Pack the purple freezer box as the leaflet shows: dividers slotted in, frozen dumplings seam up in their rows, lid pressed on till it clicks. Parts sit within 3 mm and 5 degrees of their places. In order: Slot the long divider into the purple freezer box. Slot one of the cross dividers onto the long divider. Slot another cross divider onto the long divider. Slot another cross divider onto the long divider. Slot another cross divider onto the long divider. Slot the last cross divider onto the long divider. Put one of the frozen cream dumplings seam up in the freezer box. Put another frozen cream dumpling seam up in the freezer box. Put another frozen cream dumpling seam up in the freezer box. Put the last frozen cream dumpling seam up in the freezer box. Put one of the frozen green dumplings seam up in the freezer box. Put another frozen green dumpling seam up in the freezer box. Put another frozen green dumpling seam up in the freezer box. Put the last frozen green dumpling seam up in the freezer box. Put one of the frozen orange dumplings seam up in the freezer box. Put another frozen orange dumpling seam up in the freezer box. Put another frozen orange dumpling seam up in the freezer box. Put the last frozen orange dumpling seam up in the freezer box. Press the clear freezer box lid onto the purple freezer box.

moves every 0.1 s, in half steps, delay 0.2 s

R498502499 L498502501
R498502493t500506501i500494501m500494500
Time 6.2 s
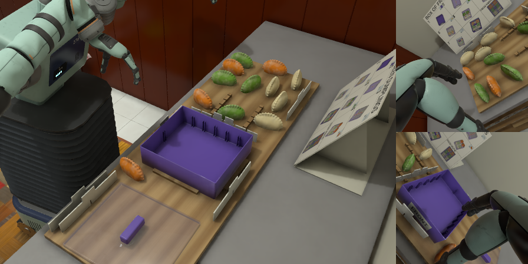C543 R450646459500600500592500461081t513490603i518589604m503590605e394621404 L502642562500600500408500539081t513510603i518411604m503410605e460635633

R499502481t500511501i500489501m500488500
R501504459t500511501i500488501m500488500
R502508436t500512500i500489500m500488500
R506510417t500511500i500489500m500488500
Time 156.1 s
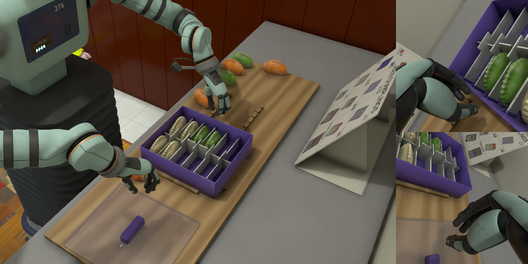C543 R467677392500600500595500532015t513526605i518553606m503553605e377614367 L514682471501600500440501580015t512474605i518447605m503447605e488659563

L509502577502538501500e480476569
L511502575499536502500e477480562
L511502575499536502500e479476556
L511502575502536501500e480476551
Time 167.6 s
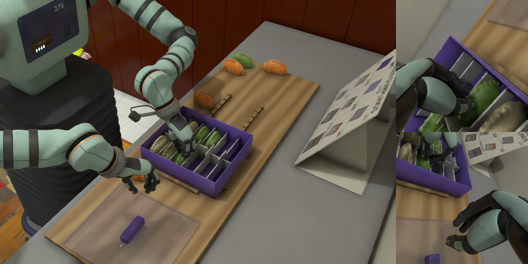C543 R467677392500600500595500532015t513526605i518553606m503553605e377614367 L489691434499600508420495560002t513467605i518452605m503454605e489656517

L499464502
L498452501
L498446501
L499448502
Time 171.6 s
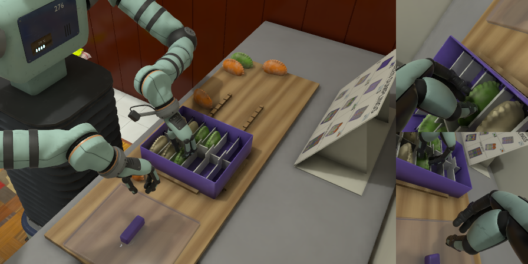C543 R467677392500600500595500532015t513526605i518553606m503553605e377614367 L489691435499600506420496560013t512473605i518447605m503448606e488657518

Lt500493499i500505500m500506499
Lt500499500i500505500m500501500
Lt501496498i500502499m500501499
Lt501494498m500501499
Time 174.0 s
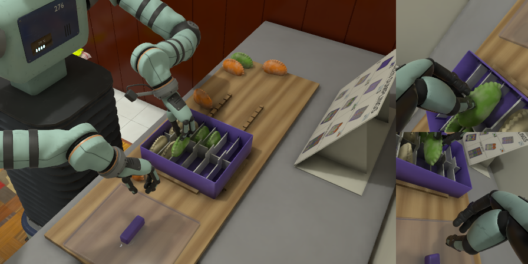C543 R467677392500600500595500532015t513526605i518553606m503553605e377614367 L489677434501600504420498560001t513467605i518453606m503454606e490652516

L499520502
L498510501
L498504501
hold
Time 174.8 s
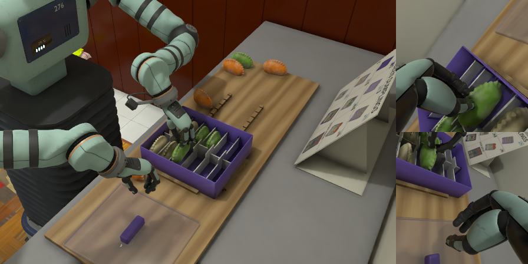C543 R467677392500600500595500532015t513526605i518553606m503553605e377614367 L489683434501600505420498559001t512467605i518453605m503454606e489655517

hold
L499502502
hold
L499502502
L499512502496500499500e504498507
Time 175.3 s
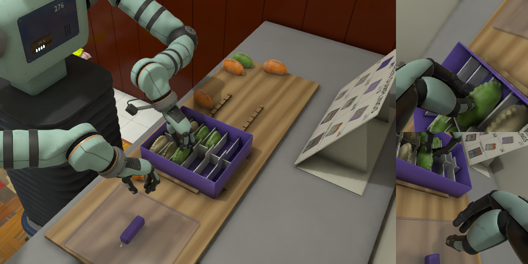C543 R467677392500600500595500532015t513526605i518553606m503553605e377614367 L489685435501600506419498559001t512467605i518453605m503454606e489656517

L499522504494500500500
L499524504
L499520504t500496499i500502499m500502499
L499514502t500499500i500501500m500501500
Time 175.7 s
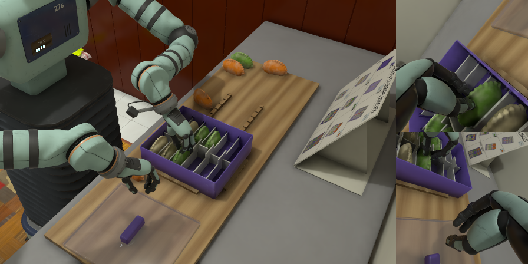C543 R467677392500600500595500532015t513526605i518553606m503553605e377614367 L489689435501600503419499559001t512467605i518453605m503454606e489657519

L499510502t500501500i500499500m500499500
Lt500501500i500499500m500498500
Lt500502500i500498500m500497500
Lt500502500i500497500m500497500
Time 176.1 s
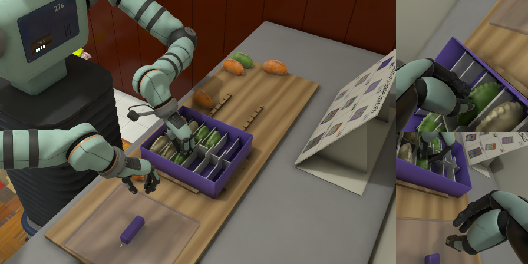C543 R467677392500600500595500532015t513526605i518553606m503553605e377614367 L489691435501600503419499559004t512469605i518452605m503453606e488658519

Lt500506500i500495500m500494500
Lt500505500i500497500
Lm500497500
L499498502t500501500
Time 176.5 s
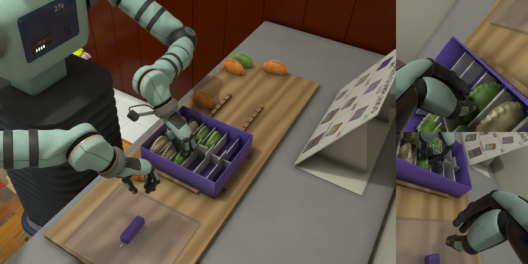C543 R467677392500600500595500532015t513526605i518553606m503553605e377614367 L489691435501600503419499559013t512473605i518448605m503448606e488658520

L499486504
L502474509498498501500
L510464525496490501500
L518460548496482501500
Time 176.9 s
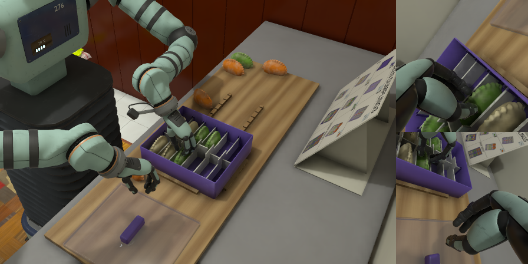C543 R467677392500600500595500532015t513526605i518553606m503553605e377614367 L489687436501600502418500558014t512474605i518448605m503447606e489657520

L528476574498472501500
L536494590499464502500
L540500598500462500500
L540502600502462499500e509498569
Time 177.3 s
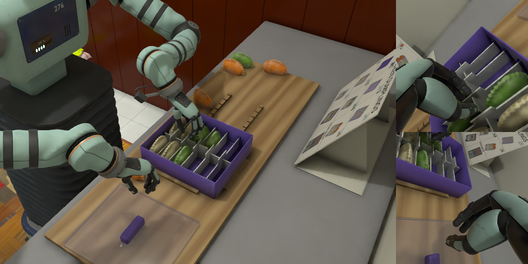C543 R467677392500600500595500532015t513526605i518553606m503553605e377614367 L496682452500600499408500538014t512474605i518448605m503447606e491658530

L540504600502460501500e509492569
L540502598502460501500
L542502600502462501500
L540502600502462501500
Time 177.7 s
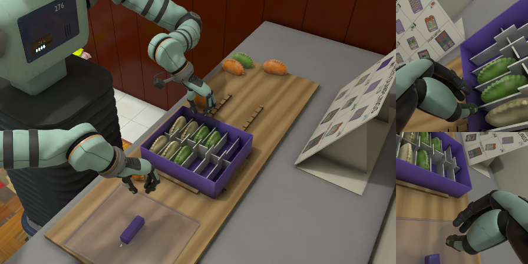C543 R467677392500600500595500532015t513526605i518553606m503553605e377614367 L504682471500600499401500514014t512474605i518448605m503447606e493657546

L540504600502460501500
L540504598502460499500
L542502600502460499500e492472570
L542502600502462501500
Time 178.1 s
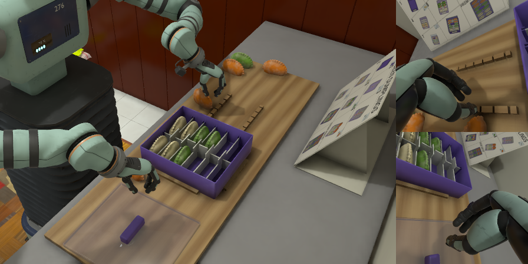C543 R467677392500600500595500532015t513526605i518553606m503553605e377614367 L514682495500600500402500481014t512474605i518448605m503447606e493652563

L540504600502462501500
L540502600500460500500
L540502600500460500500e481468557
L540502600502462499500e478470550
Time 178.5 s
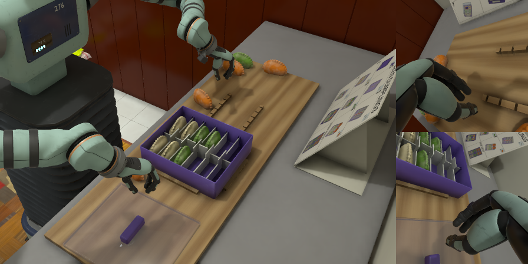C543 R467677392500600500595500532015t513526605i518553606m503553605e377614367 L522682514500600499410499457014t512474605i518448605m503447606e489644578

L538502597502462499500e480468544
L538500597502462501500e481468540
L538502597500462500500
L539504595501462498500
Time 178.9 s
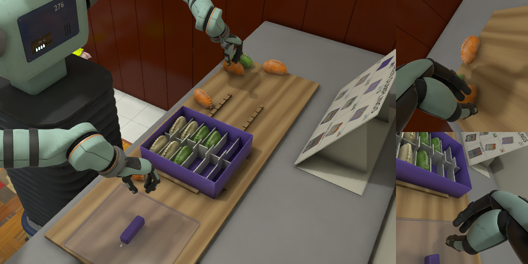C543 R467677392500600500595500532015t513526605i518553606m503553605e377614367 L533682538499600500429499430014t512474605i518448605m503447606e484638588

L537504588502466499500
L529506576502472499500
L519506553501480498500
L510504532500488500500
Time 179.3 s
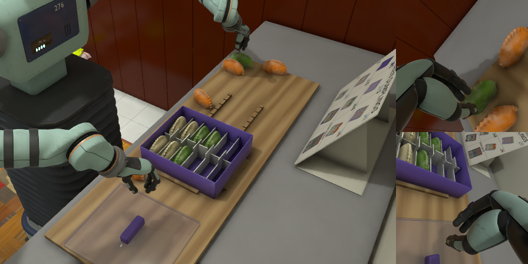C543 R467677392500600500595500532015t513526605i518553606m503553605e377614367 L540683554500600500446500416014t512474605i518448605m503447606e481633594

L505502514502494501500
hold
hold
hold
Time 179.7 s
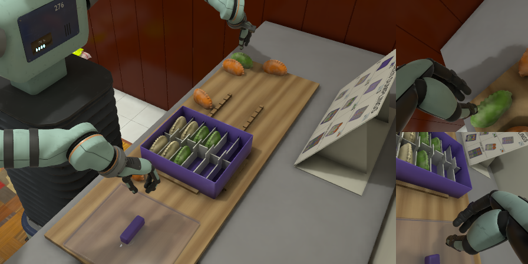C543 R467677392500600500595500532015t513526605i518553606m503553605e377614367 L541683559500600500451500413014t512474605i518448605m503447606e481632594

hold
hold
L496500499
L497500497
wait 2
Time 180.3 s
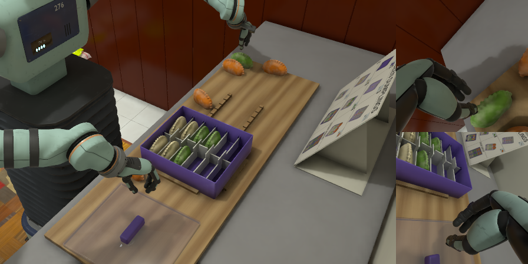C543 R467677392500600500595500532015t513526605i518553606m503553605e377614367 L541683558500600501451500413014t512474605i518448605m503447606e481632594

L498504501
L498514499498496499500e499516498
L498526499498494499500
L498532499500496500500
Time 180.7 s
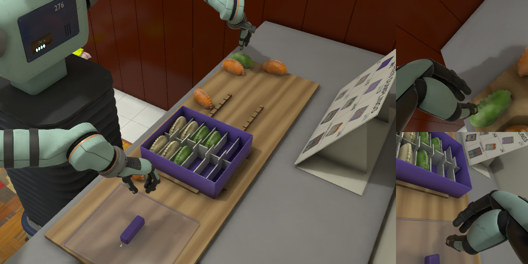C543 R467677392500600500595500532015t513526605i518553606m503553605e377614367 L541684558500600500452500412014t512474605i518448605m503447606e481634594

L498530499t501495500i500503500m500504500
L498524499t501493500i500505500m500506500
L498518499t500493500i500505500m500506500
L498510501t500493500i500506500m500506500
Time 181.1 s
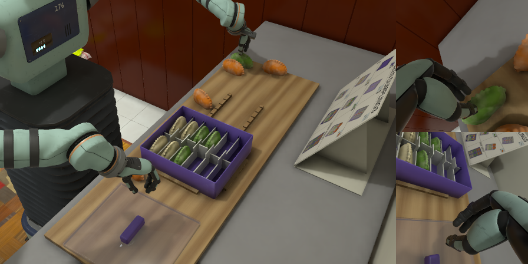C543 R467677392500600500595500532015t513526605i518553606m503553605e377614367 L541690558500600500453500411008t513471605i518450606m503450606e481638593

L498504501t500494499i500506500m500502499
Lt500496498i500502499
Lt500494497i499503498m501503498
L498500499
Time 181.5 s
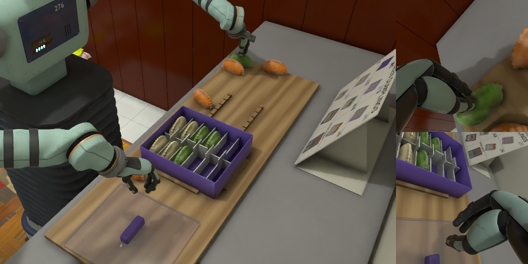C543 R467677392500600500595500532015t513526605i518553606m503553605e377614367 L541692558500600500453500412002t513467606i518453607m503453606e481638592

L498490499
L498474499i500503499
L495448495
L493428486500506500500
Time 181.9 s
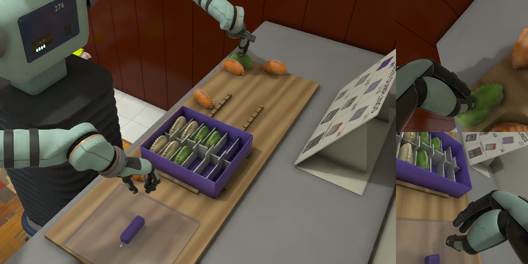C543 R467677392500600500595500532015t513526605i518553606m503553605e377614367 L541690558500600500453500412001t513467604i517453605m504453605e481637593

L486428461500516500500
L476438436500524500500
L471462416500530500500
L467484406500534500500e527496468
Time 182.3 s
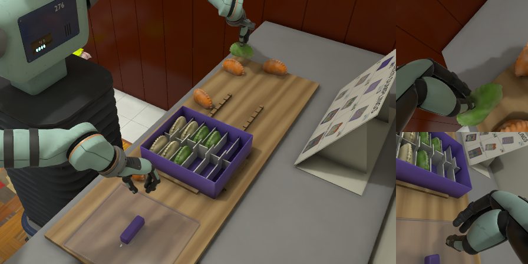C543 R467677392500600500595500532015t513526605i518553606m503553605e377614367 L538674549500600500444500417001t513467604i518453605m504453605e484628592

L464496401499536502500e531494463
L464500401499538502500e532502457
L464502401498538499500e531506452
L466500402498536499500
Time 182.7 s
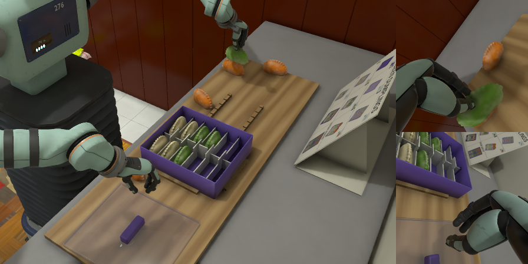C543 R467677392500600500595500532015t513526605i518553606m503553605e377614367 L531672528500600501424501435001t513467604i518453605m504453605e490628584

L464500401499536502500e530512442
L464502401499536502500e529510437
L466500402498538499500
L464500401498538499500
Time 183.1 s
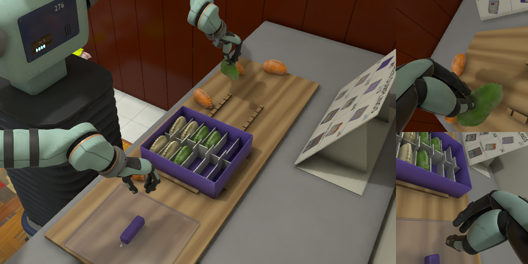C543 R467677392500600500595500532015t513526605i518553606m503553605e377614367 L524672509500600501411500455001t513467604i518453605m504453605e497630571

L464500403498536499500
L465500404498536501500e509536428
L465502404498536501500e504540424
L465502404498536499500e500534423
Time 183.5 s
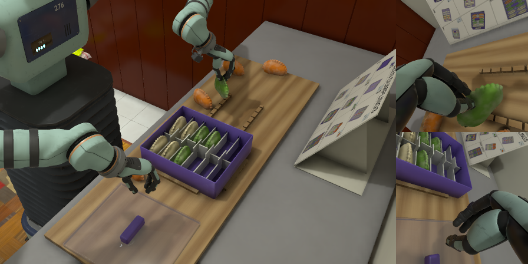C543 R467677392500600500595500532015t513526605i518553606m503553605e377614367 L516672485500600501401500485001t513467604i518453605m504453605e500636555

L464502403498538499500t501495499e495532424
L464500401498538499500e491528423
L465500404498536499500e489524425
L465500404498536499500
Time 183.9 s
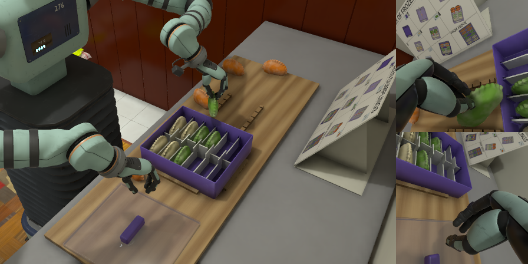C543 R467677392500600500595500532015t513526605i518553606m503553605e377614367 L509672463500600501401500513001t513467605i518453605m504453605e500643538

L465504404498536501500
L467506406498536501500
L471508416498534499500
L474508427498528499500
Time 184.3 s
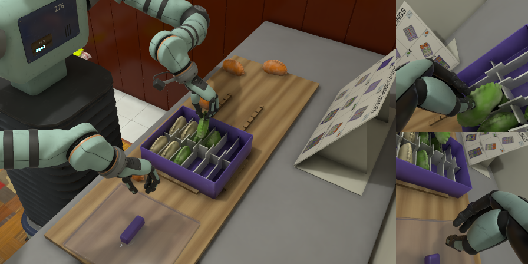C543 R467677392500600500595500532015t513526605i518553606m503553605e377614367 L502672444500600501407499536001t513467605i518453605m504454605e496646522

L482510450498520499500
L489506472496512499500
L495504488
L499502498498502501500
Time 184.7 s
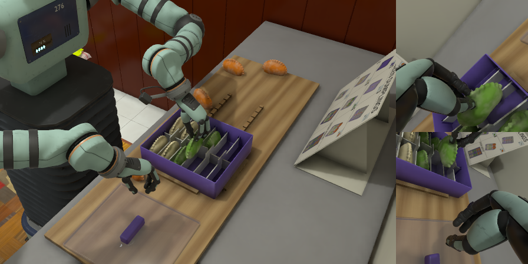C543 R467677392500600500595500532015t513526605i518553606m503553605e377614367 L497674430500600501415500553001t513467605i518453605m504454605e493646514

hold
hold
hold
hold
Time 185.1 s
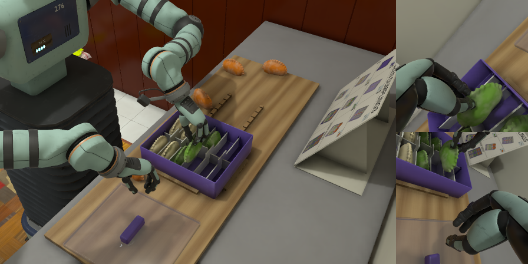C543 R467677392500600500595500532015t513526605i518553606m503553605e377614367 L497674429500600500416500555001t513467605i518453605m504454605e493646514

L499502504
L500502506
L501500504
hold
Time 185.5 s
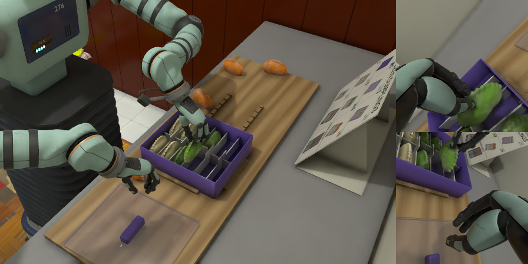C543 R467677392500600500595500532015t513526605i518553606m503553605e377614367 L497674430500600500416500554001t513467605i518453605m504454605e493646514

hold
hold
L498500501502504499500
L498500501502510499500
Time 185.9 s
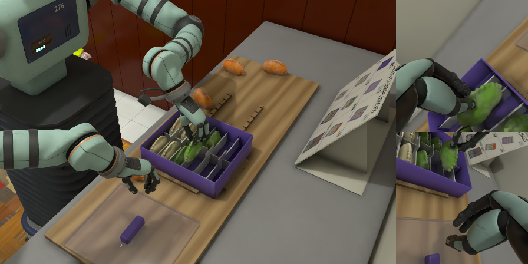C543 R467677392500600500595500532015t513526605i518553606m503553605e377614367 L497674429500600500416500555001t513467605i518453605m504454605e493646514

L498502501502510499500
L499502502502510499500
L499506502
L499512502
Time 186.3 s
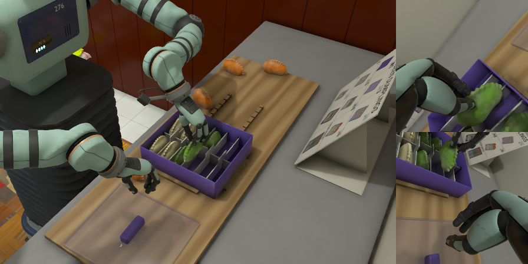C543 R467677392500600500595500532015t513526605i518553606m503553605e377614367 L497674429501600502420500560001t513467605i518453605m504454605e493646515

L499522502
L498532501
L498540501
L499544502
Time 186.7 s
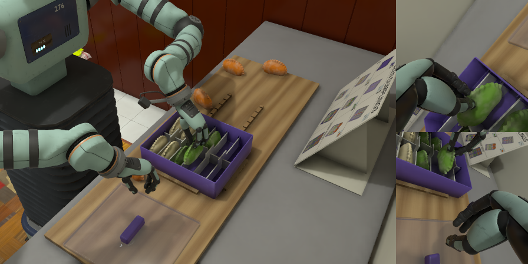C543 R467677392500600500595500532015t513526605i518553606m503553605e377614367 L497680429501600502421499561001t513467605i518453605m504454605e493648515

L499540502
L499536502
L498528501
L498520501t500496499i500503499m500501500
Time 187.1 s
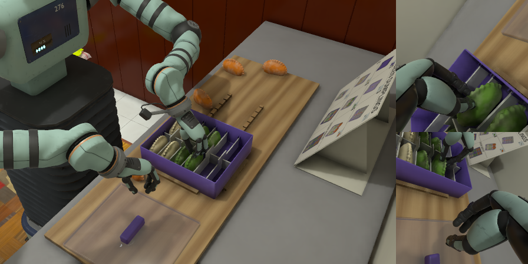C543 R467677392500600500595500532015t513526605i518553606m503553605e377614367 L497688429501600502421499561001t513467605i518453605m504454605e491652516

L499514504t500499500i500501500
L499510504t500501500i500499500m500499500
Lt500501500i500498500
Lt500502500i500498500m500498500
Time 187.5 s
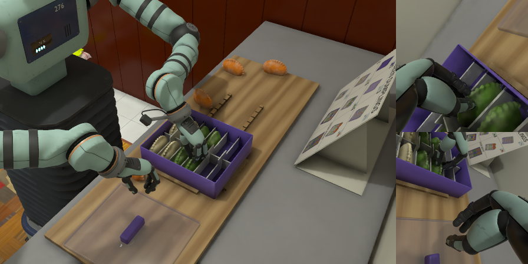C543 R467677392500600500595500532015t513526605i518553606m503553605e377614367 L497691429501600502421500561002t513468605i518452606m504453606e490653517

Lt500503500i500497500m500497500
Lt500506500i500495500m500494500
Li500497500m500496500
hold
L499500502
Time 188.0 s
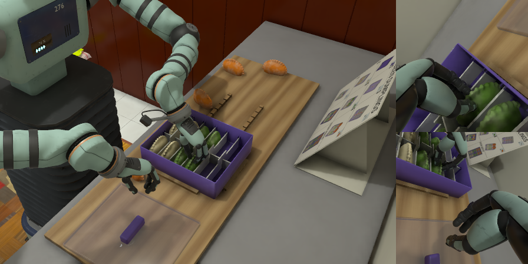C543 R467677392500600500595500532015t513526605i518553606m503553605e377614367 L497691429501600502421499561011t513472605i518448606m504449606e490653517

R496502509500496500500 L499490502
R493504519500492500500 L501476504
R488508538500486500500 L509464519498492501500
R481512555500480500500 L521458539496484501500
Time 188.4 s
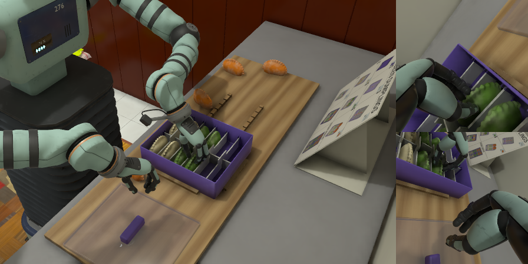C543 R467677393500600500594500534015t513526605i518553606m503553605e377615367 L497689429501600502421500561014t513474605i518447606m504447606e491653517

R477514570500472500500 L534472561498476501500e520488542
R475516580500468500500 L546490576500468500500
R472516582500468500500 L552498584500464500500
R472516582500468500500 L552502586500462500500
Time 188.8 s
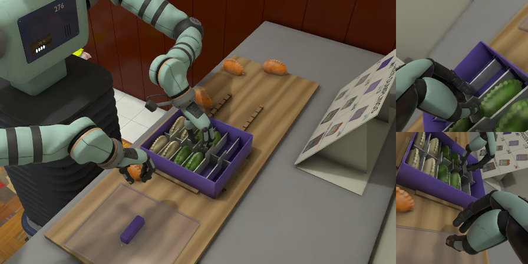C543 R462680408500600500585500552015t513526605i518553606m503553605e379617367 L504682441500600500411500546014t513474605i518447606m504447606e494651526

R474514576500470500500 L551502588502462501500
R477510564500474500500 L551502588502462501500
R484506545500480500500 L552502586500462500500
R490504528502488501500 L554502587501462498500
